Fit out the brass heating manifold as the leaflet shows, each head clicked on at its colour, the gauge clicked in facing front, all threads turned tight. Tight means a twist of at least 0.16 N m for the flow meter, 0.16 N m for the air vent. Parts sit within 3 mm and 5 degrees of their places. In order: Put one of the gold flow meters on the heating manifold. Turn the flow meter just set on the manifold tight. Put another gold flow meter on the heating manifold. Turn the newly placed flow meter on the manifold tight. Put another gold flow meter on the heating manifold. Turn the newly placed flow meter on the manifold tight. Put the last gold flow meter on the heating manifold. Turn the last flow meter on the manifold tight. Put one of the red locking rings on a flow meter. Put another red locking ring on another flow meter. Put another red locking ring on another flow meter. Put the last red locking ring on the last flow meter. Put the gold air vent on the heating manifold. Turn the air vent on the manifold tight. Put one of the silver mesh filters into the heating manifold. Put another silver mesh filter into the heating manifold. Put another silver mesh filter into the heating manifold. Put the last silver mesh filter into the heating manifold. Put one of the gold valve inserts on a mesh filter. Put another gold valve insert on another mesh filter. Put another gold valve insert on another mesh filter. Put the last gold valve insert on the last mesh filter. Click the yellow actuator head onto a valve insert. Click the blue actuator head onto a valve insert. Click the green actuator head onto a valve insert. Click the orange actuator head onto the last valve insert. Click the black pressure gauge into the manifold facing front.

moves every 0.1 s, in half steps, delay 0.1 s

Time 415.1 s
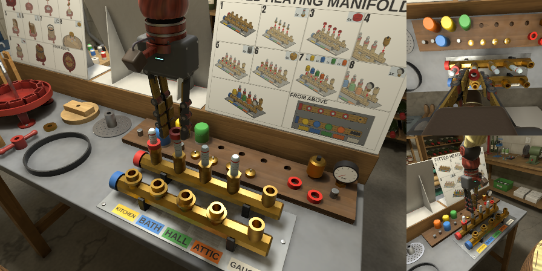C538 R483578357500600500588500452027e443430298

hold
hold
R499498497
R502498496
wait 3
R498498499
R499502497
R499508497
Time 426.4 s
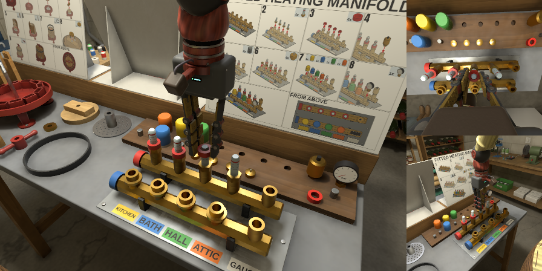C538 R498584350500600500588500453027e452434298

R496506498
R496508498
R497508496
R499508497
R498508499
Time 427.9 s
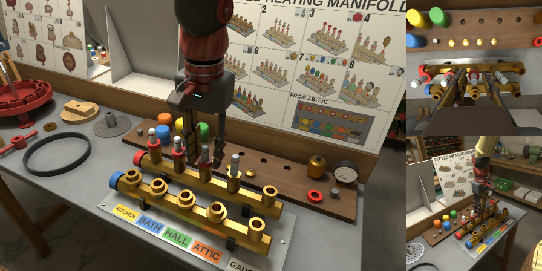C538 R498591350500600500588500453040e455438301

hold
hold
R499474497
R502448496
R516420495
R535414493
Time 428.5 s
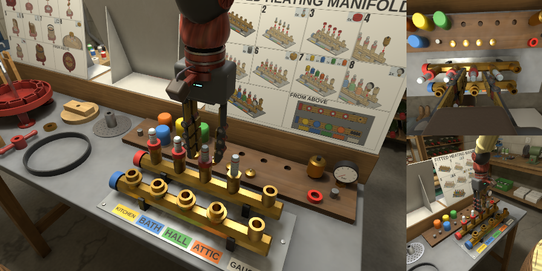C538 R499584349500600500588500453040e453435299

R567430491
R591462487
R606498483
R608520484
R604536484
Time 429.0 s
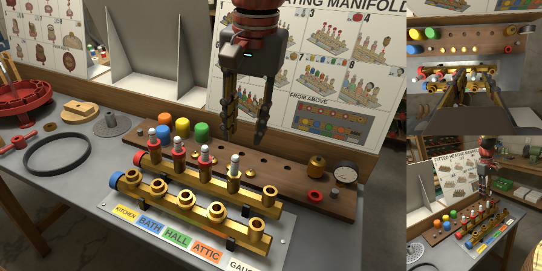C538 R522575346499600500588501453040e462436295

R597544483
R591552482
R590558484
R588564485
R582568487
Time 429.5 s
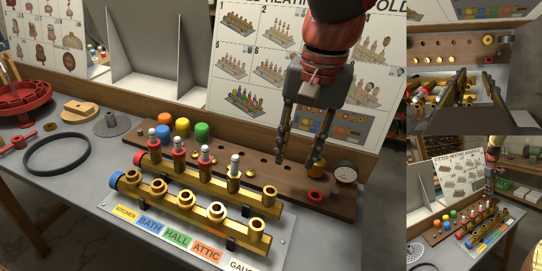C538 R544588343499600500588501453040e476447298

R563564491
R544556492
R521536494
R506520496
R498506499
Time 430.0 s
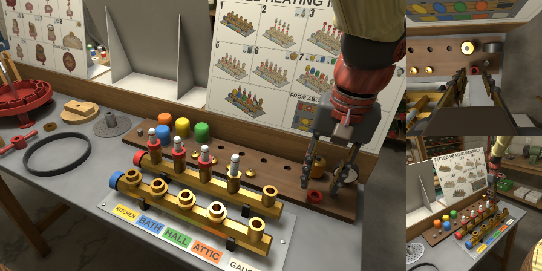C538 R557602341499600500588501453040e489461300

R496502498
hold
hold
hold
R498510499
R498526499
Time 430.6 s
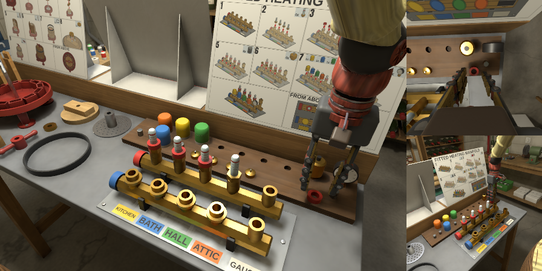C538 R557603341500600500588500453040e489462300

R498534499
R498530499500500500478
R496522498
R496512498
R498502499
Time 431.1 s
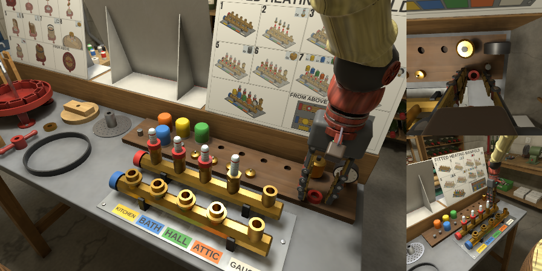C538 R557611341500600500588500453040e492468302

hold
hold
hold
R496474498
R495450497
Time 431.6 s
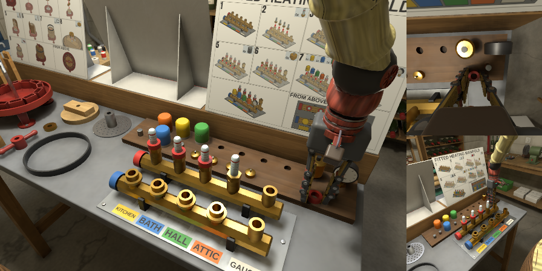C538 R557611341500600500588500453027e491467301

R487420498
R475408497
R461402499
R445408500
R428420501
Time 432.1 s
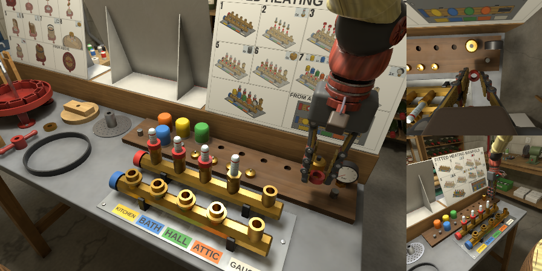C538 R551591341501600500588500453027e481451297

R418430500
R407446499
R400456500
R395472500
R397484501
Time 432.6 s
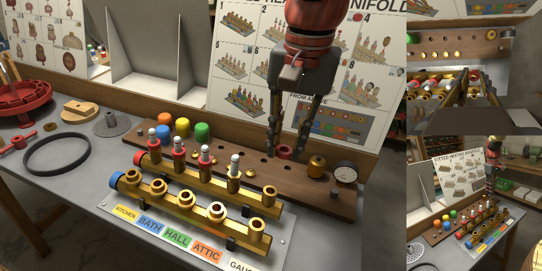C538 R532578341501600500588499453027e467438294

R413496500
R434502499
R461508499
R480508499
R492506498
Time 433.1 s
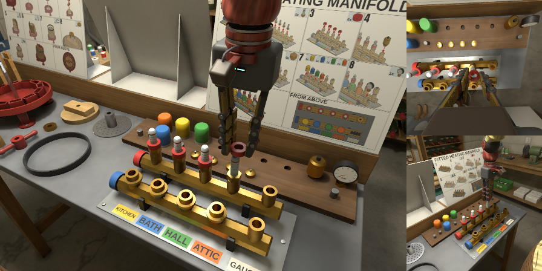C538 R513577342500600500588500453027e457433293

hold
hold
hold
hold
hold
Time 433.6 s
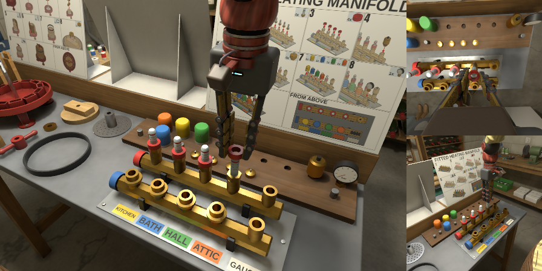C538 R512578342500600500588500453027e457433293

R498498499
R498502499
R498506499
R498508499
R498508499
R496508498
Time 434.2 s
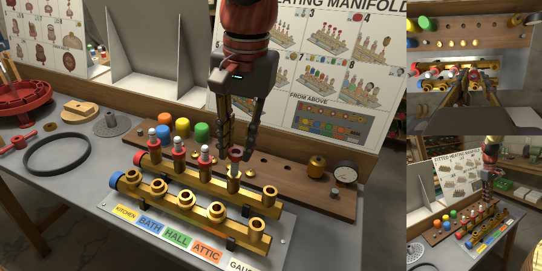C538 R513580342500600500588500453027e458434294

R496506498
R496506498
R496508498
R498508499
R498506499
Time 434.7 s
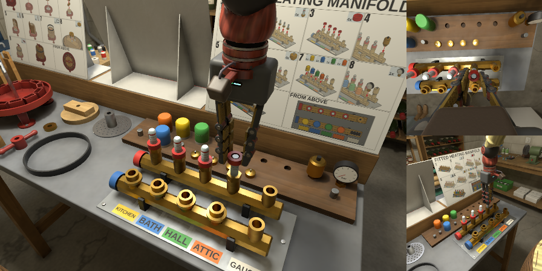C538 R512583342500600500588500453027e459435295

R498506499
R499508497
R499508497
R498508499
R496508498
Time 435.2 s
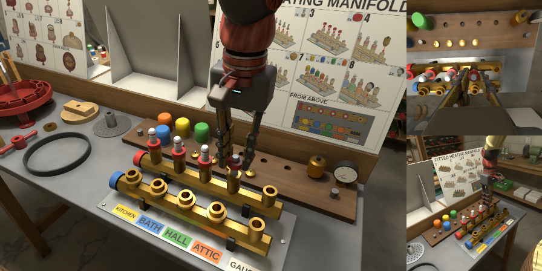C538 R513586342500600500588500453027e460437296

R496508498
R496506498
R498506499
R498508499
R498508499
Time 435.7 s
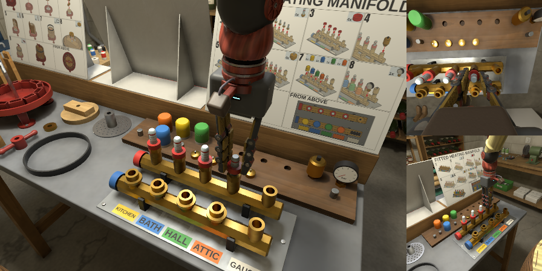C538 R512589342500600500588500453027e461439297

R498508499
R496506498501502498513
R497504496
R497498496500500500500
hold
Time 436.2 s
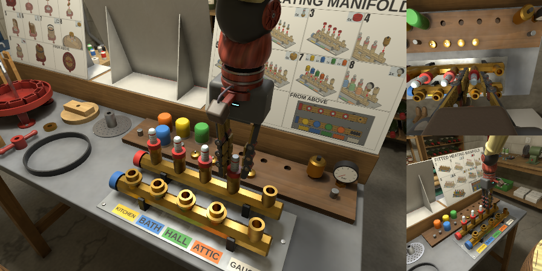C538 R512591342500600500588500452027e462440297

R498496499
hold
hold
hold
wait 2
R496474498
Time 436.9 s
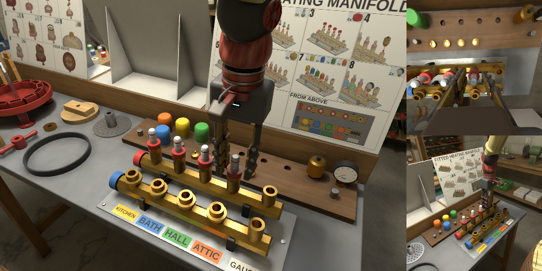C538 R512591342500600500588500452040e462440297

R500448500
R513420504501496498500
R533416510500488500503
R564434520500476500500
R589466528499466502500
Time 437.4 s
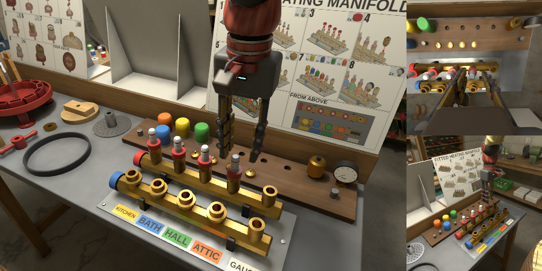C538 R517576343500600500590500457040e459434294

R602500532499460502500
R604520533500458500500
R597534530501460498500
R592540530501460498500
R589548528502460496500
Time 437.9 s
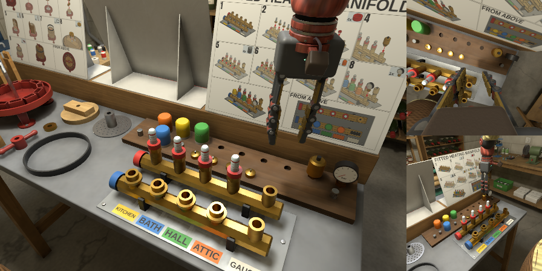C538 R543579352499600500600501491043e477448301

R587552527502462496500
R572550522502468496500
R554542517502474496500
R530528508
R513516502
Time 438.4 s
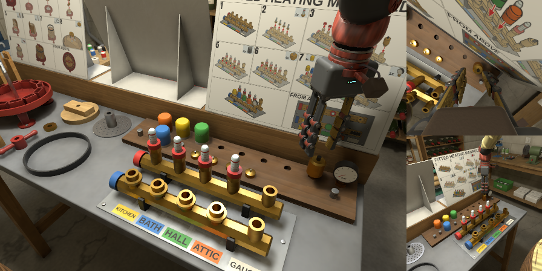C538 R561592358499600500598501519043e489465307

R501506498501500498500
hold
hold
hold
R498514499
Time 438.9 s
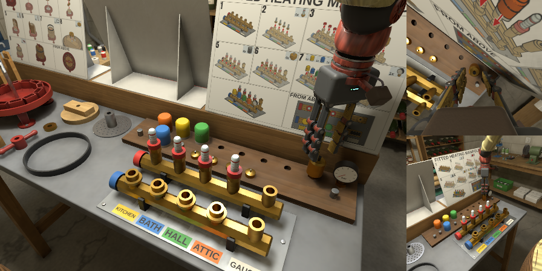C538 R562594358500600500598500520043e489466307

R496532498
R496544498
R498540499501500498479
R496530498
R496518498
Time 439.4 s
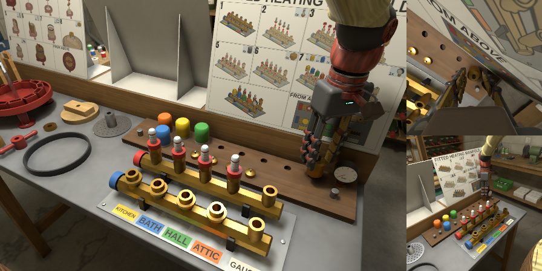C538 R562603358500600500598500520043e492471309

hold
hold
hold
R495476496
R490452493500496500500
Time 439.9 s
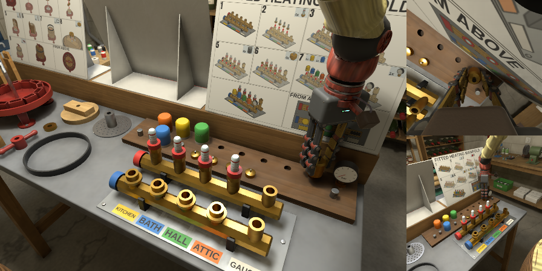C538 R562605358500600500598500520034e491471309

R477426482500480500500
R461416470500460500500
R443422457500440500500
R432434449499424502500
R424452442499412502500
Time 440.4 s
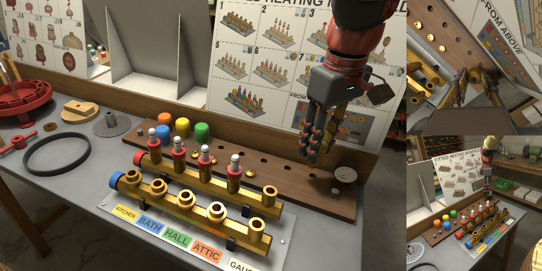C538 R553588351501600501587499550034e481453301

R420464441497406501500
R418480440497402501500
R420488441497402501500
R432496449499414502500
R448502461499432502500
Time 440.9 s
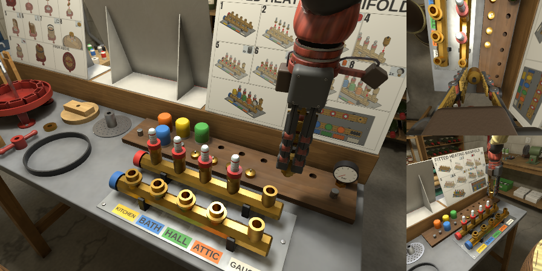C538 R534582337501600500521499598034e469439292

R469508478499460502500
R485508490
R495504497
hold
hold
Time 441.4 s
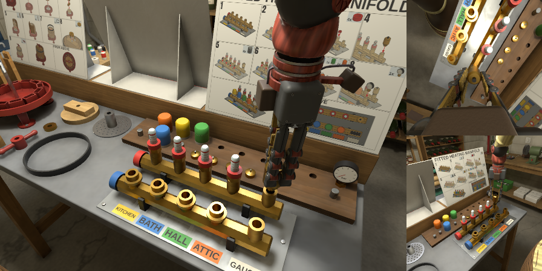C538 R529584333500600500497500600034e468439291

hold
hold
hold
hold
R498500499
R497504496
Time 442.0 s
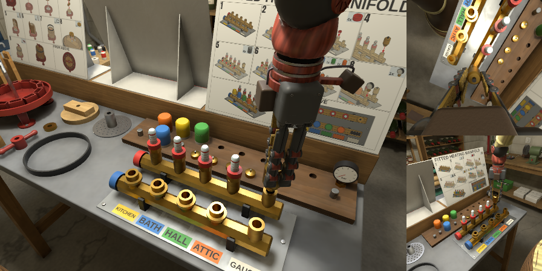C538 R529584333500600500498500600034e468439291

R495506496
R497504496
R496504498
R496506498
R497496496
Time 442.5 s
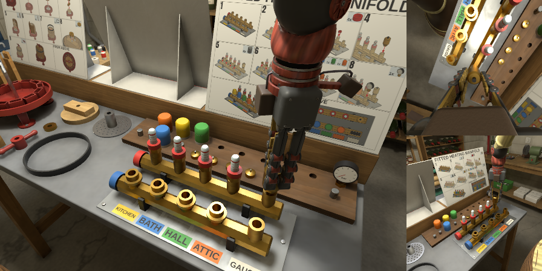C538 R529586333500600500498500600034e468440292

hold
hold
hold
hold
hold
R497496496500546500500
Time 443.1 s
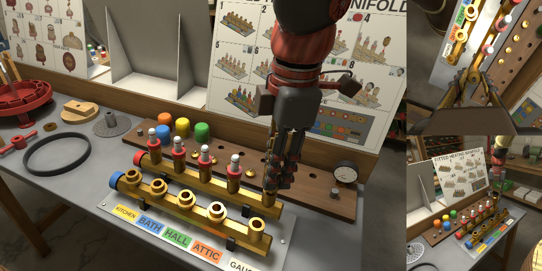C538 R529586333500600500498500600034e468440292

R497498496500590500500
R497498496500614500500
R497498496500616500500
R497498496500616500500
R496498498500616500500
